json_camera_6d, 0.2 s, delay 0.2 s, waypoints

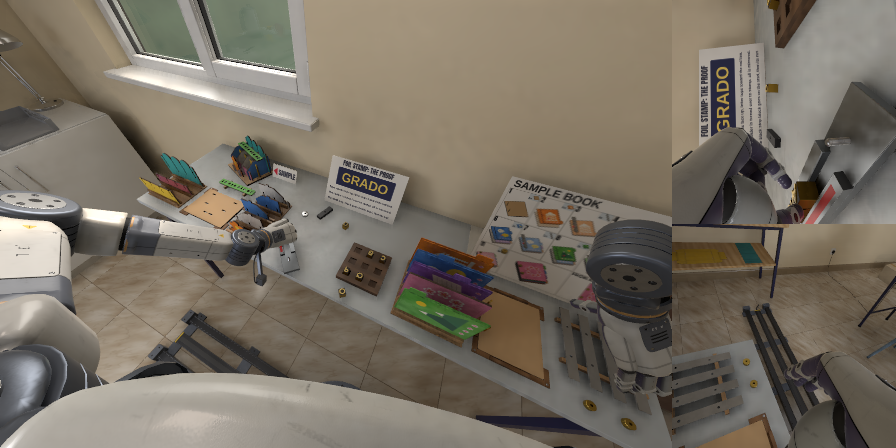R 467 195 383, 31 40 86, 34 80 -49, 96, tips 15 -12 123, 21 106 124, 4 106 125, -13 107 122, -28 104 102. L -176 40 775, -21 -3 98, -94 26 -19, 9, tips 15 -30 124, 15 -63 125, 7 -45 63, -10 -43 56, -22 -42 51. Base. Head 10 50. Camera 1426, 0 -64 -77
{"right": {"position": [0.467, 0.195, 0.383], "rotation": [0.887, -0.447, -0.117, 0.339, 0.802, -0.493], "gripper": 0.096, "thumb": [0.015, -0.012, 0.123], "index": [0.021, 0.106, 0.124], "middle": [0.004, 0.106, 0.125], "ring": [-0.013, 0.107, 0.122], "little": [-0.028, 0.104, 0.102]}, "left": {"position": [-0.176, 0.040, 0.775], "rotation": [0.253, 0.964, 0.086, -0.945, 0.265, -0.193], "gripper": 0.009, "thumb": [0.015, -0.030, 0.124], "index": [0.015, -0.063, 0.125], "middle": [0.007, -0.045, 0.063], "ring": [-0.010, -0.043, 0.056], "little": [-0.022, -0.042, 0.051]}, "base": [0.000, 0.000, 0.000], "head": [0.166, 0.874]}

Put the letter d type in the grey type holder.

{"right": {"position": [0.467, 0.195, 0.383], "rotation": [0.887, -0.447, -0.117, 0.339, 0.802, -0.492], "gripper": 0.096, "thumb": [0.015, -0.012, 0.123], "index": [0.021, 0.106, 0.124], "middle": [0.004, 0.106, 0.125], "ring": [-0.013, 0.107, 0.122], "little": [-0.028, 0.104, 0.102]}, "left": {"position": [-0.100, 0.011, 0.778], "rotation": [0.340, 0.921, 0.188, -0.871, 0.384, -0.307], "gripper": 0.016, "thumb": [0.015, -0.025, 0.124], "index": [0.015, -0.067, 0.125], "middle": [0.007, -0.043, 0.070], "ring": [-0.010, -0.042, 0.060], "little": [-0.021, -0.039, 0.055]}, "base": [0.000, 0.000, 0.001], "head": [0.164, 0.875]}
